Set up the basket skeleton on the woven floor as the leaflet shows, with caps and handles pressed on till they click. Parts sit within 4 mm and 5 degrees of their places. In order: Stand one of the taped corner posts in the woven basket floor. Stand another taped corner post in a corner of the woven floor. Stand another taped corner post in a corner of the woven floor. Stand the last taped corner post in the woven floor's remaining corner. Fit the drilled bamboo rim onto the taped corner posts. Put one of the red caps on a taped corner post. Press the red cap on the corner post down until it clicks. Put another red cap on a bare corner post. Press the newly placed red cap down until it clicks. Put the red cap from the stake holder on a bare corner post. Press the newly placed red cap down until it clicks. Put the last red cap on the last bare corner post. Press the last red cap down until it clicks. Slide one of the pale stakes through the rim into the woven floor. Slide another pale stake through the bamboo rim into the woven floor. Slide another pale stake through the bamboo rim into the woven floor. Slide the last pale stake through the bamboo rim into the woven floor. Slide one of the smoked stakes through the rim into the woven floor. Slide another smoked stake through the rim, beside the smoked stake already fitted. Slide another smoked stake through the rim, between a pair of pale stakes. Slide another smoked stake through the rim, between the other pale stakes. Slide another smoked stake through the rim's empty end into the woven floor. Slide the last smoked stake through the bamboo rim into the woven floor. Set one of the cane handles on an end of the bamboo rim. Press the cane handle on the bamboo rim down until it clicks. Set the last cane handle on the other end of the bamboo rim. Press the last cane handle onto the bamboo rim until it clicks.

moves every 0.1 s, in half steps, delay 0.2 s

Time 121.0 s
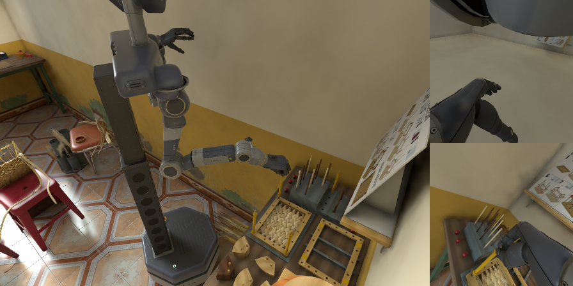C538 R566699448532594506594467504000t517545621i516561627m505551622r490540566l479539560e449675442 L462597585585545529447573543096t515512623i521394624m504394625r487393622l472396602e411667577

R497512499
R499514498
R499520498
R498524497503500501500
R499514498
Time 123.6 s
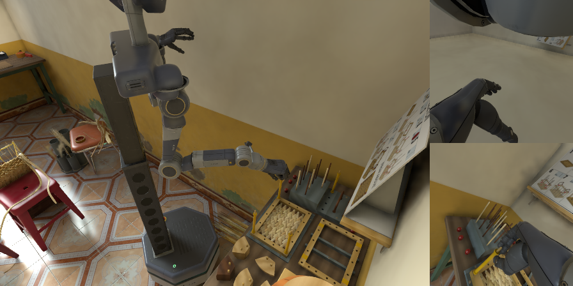C538 R566704447532595507595468504013t514527624i516561626m504550621r490540566l479539560e449675442 L462597585585545529447573543096t515512623i521394624m504394625r487393622l472396602e411667577

R501450497t500504500
R499468498t500502500i500497500m500501496
Rt501510497i501489496m500500497r500500498l500500498
Rt500501500i500498500m500499500r500500499l500499500
Rt501510497i501492497m500500498r500500498l500500499
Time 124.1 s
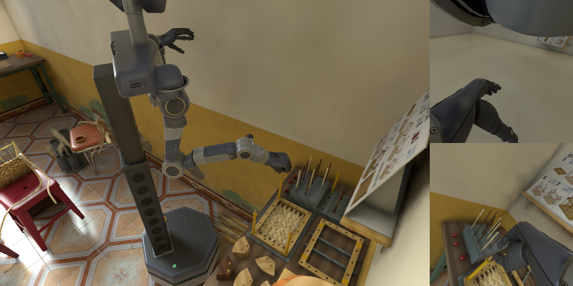C538 R567694447532595507595468504000t515536623i516555625m506543574r490540566l479539559e452676443 L462597585585545529447573542096t515512623i521394624m504394625r487393622l472396602e411667577

Rt500497502i499506502m500500501r500500501l500500501
Rt500503499i500498499r500500501l500501500
Rt499496502i499506502l500500501
Rm500500501
hold
Rt500499500
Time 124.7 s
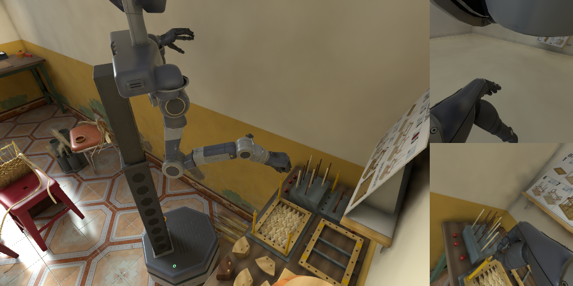C538 R567694447532595507595468504000t515538624i516555625m506544574r490540566l478539559e452676443 L462597585585545529447573543096t515512623i521394624m504394625r487393622l472396602e411667577

hold
Rt500495500m499496501
Rm499500505
Rt500495500m500501506
Rm500502507
Rm500500505
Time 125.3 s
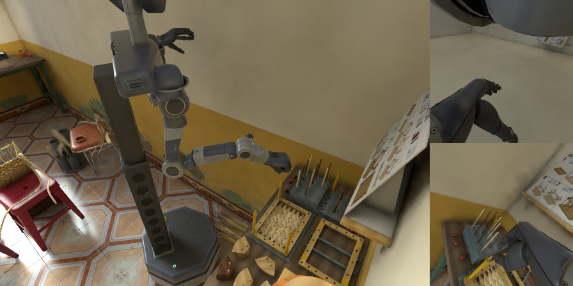C538 R567694447532595507595468504004t515531624i516558626m506543579r490540566l478539560e452676443 L462597585585545529447573543096t515512623i521394624m504394625r487393622l472396602e411667577

Rm500499504
Rm500499504
Rm500499504
Rm500499504
Rm500499504
Rm500499504
Rm500500504
Rm500500504
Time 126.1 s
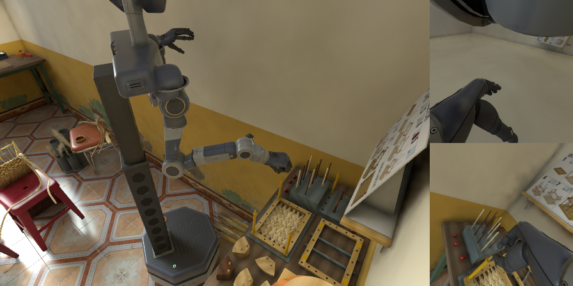C538 R567694447532595507595468504004t515530624i516558626m506541591r490540566l478539560e452676443 L462597585585545529447573543096t515512623i521394624m504394625r487393622l472396602e411667577

R504498500m500500504
R536498501498496501500m500500504
R571498504498490501500m500500504
R594498507498486501500m500500504
R604498507498484501500m500500504
R609496507498484501500m499500504
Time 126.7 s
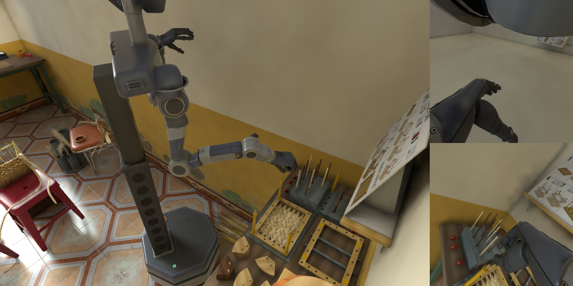C538 R578694448531595507594468509004t515530624i516558626m506541597r490540566l478539560e467676447 L461597585585545529447573543096t515512623i521394624m504394625r487393622l472396602e411667577

R609496507498484501500m499501504
R607494508498484501500m500501504
R606496506497484499500m500501504
R604496507497484499500m500501504
R600496505498486501500m500501504
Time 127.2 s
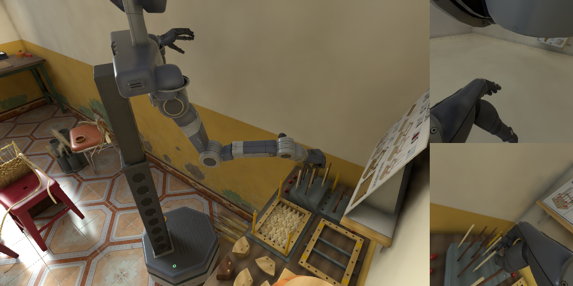C538 R609693451527596511593471524005t515530624i516558626m505541603r490540566l478539560e500665450 L462597585585545529447573543096t515512623i521394624m504394625r487393622l472396602e411667577

R586496505499488498500m500501504
R571498504499490498500m500501504
R547498503499492498500m500502504
R519496500m499502504
Rm500502504
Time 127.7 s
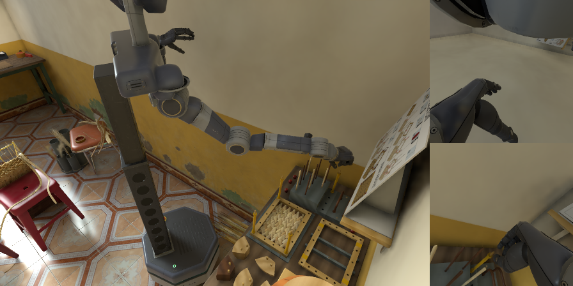C538 R633693452525596513589472536005t515530624i516558626m505543610r490540566l478539560e523644444 L462597585585545529447573543096t515512623i521394624m504394625r487393622l472396602e411667577

Rm500502504
Rm500502504
Rm500502504
Rm500502504
Rm500503504
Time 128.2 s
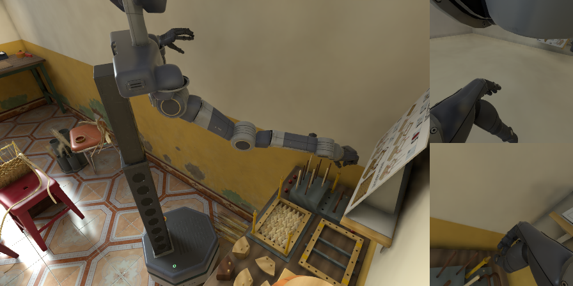C538 R634693452526596513589471537007t515530624i516558626m505547618r490540566l478539560e523644444 L462597585585545529447573543096t515512623i521394624m504394625r487393622l472396602e411667577

Rm500503504
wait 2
R498518501
R498536501
R498536501
R500530500
R497526499
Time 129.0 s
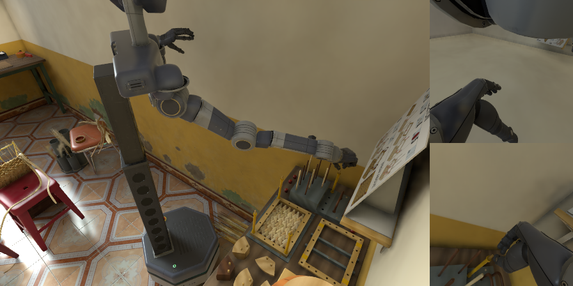C538 R634698453525596513589472537009t515530624i516558626m505549622r490540566l478539560e524642443 L462597585585545529447573543096t515512623i521394624m504394625r487393622l472396602e411667577

R494522499
R492514498
R490504499
R491500501
hold
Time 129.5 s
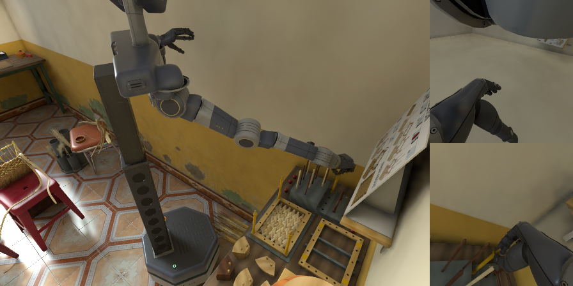C538 R634705453526596513589471537009t515530624i516558626m505549622r490540566l478539560e525640442 L462597585585545529447573543096t515512623i521394624m504394625r487393622l472396602e411667577

hold
hold
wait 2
R494496499
hold
R496498500
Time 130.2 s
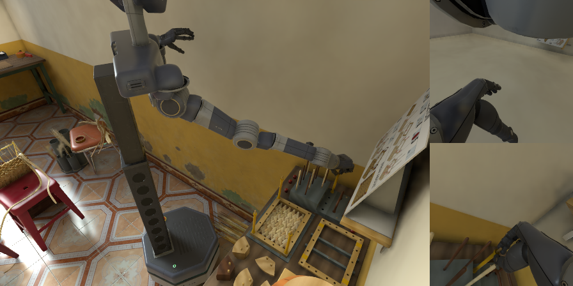C538 R633704453526596513589471537009t515530624i516558626m505549622r490540566l478539560e525641442 L462597585585545529447573543096t515512623i521394624m504394625r487393622l472396602e411667577

hold
hold
Rt500506500
Rt501509498
Rt501509498
Rt502510497
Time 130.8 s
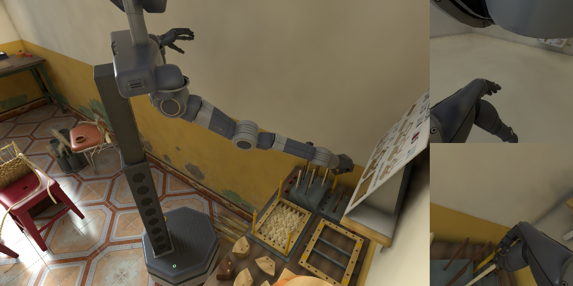C538 R633705453526596513589471537004t515535624i516558626m505549622r490540566l478539560e524641442 L462597585585545529447573543096t515512623i521394624m504394625r487393622l472396602e411667577

Rt501507498
Rt501507498
Rt500506498
Ri500498499
Rt500504499
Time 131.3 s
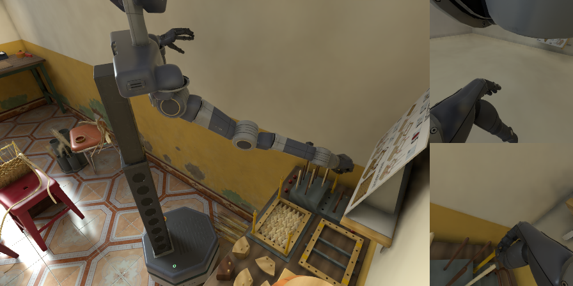C538 R633705453526596513589471537000t516543622i516560626m505550622r490540566l478539560e524641442 L462597585585545529447573543096t515512623i521394624m504394625r487393622l472396602e411667577

Rt500503499
hold
Rm500499499
R497492499
R497470499
R491448494
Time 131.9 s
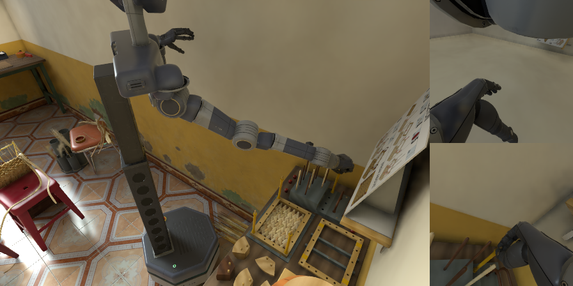C538 R633704453526596513589471537000t516543622i516560626m505550622r490540566l478539560e524642442 L462597585585545529447573543096t515512623i521394624m504394625r487393622l472396602e411667577

R474444469
R453456445
R440476427
R434492419
R433500412e466530484
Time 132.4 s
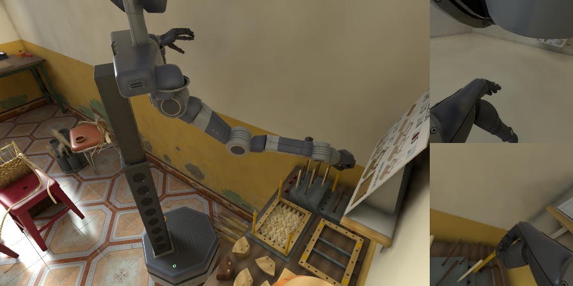C538 R625693443526596513588471537000t516543622i516560626m504550622r490540566l478539560e515654443 L462597585585545529447573543096t515512623i521394624m504394625r487393622l472396602e411667577

R433502412e470524483
R432500415
R432500422499504503500
R440500458499518503500
R451502493500530500500
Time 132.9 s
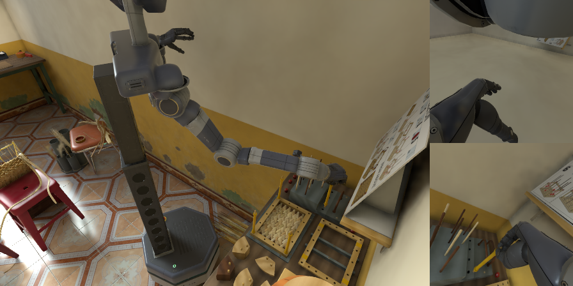C538 R606693420526596512589472536000t516543622i516560626m504550622r490540566l478539560e505662438 L462597585585545529447573543096t515512623i521394624m504394625r487393622l472396602e411666576

R461502517500536500500
R469504526500534500500
R477516524500526500500
R485530514500518500500
R493522504
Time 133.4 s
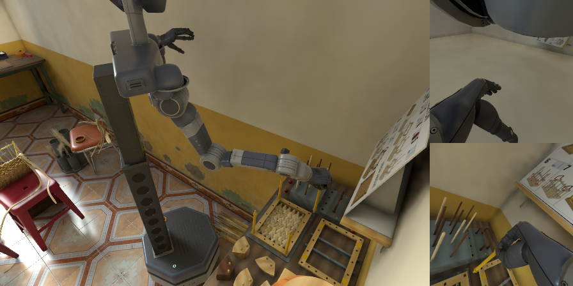C538 R597694422528596505595472510000t516543622i516560626m504550622r490540566l478539560e489671446 L462597585585545529447573542096t515512623i521394624m504394625r487393622l472396602e411666576

R497508499500502500500
hold
hold
hold
hold
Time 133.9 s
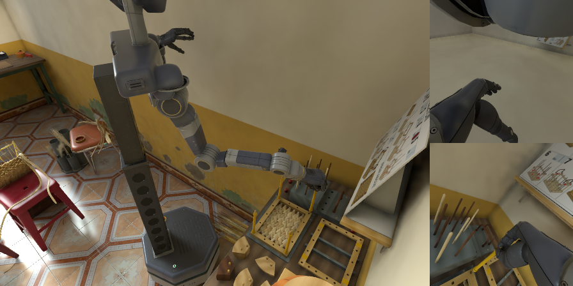C538 R596698424528596503596472505000t516543622i516560626m504550622r490540566l478539560e487671447 L462597585585545529447573543096t515512623i521394624m504394625r487393622l472396602e411666576

hold
hold
hold
R500500500
hold
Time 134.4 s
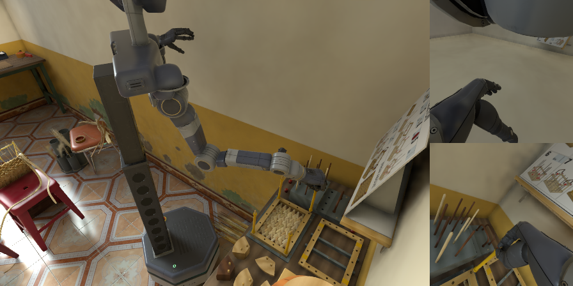C538 R596697424528596503596472505000t516543622i516560626m504550622r490540566l478539560e487671447 L462597585585545529447573543096t515512623i521394624m504394625r487393622l472396602e411666576

hold
hold
hold
hold
hold
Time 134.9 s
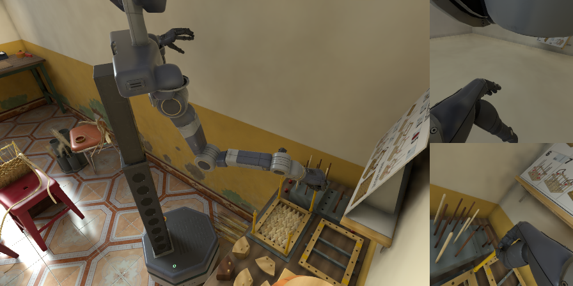C538 R596698424528596503596472505000t516543622i516560626m504550622r490540566l478539560e487671447 L462597585585545529447573543096t515512623i521394624m504394625r487393622l472396602e411666576

R499502498501500502500
hold
R499502498503500501500
R499502498503500501500
hold
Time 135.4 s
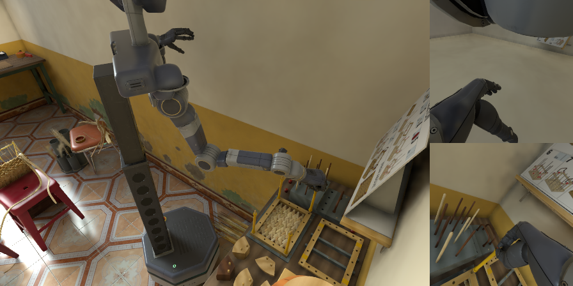C538 R596698424527596504596473505000t516543622i516560626m504550622r490540566l478539560e487671447 L462597585585545529447573543096t515512623i521394624m504394625r487393622l472396602e411666576

hold
hold
hold
hold
hold
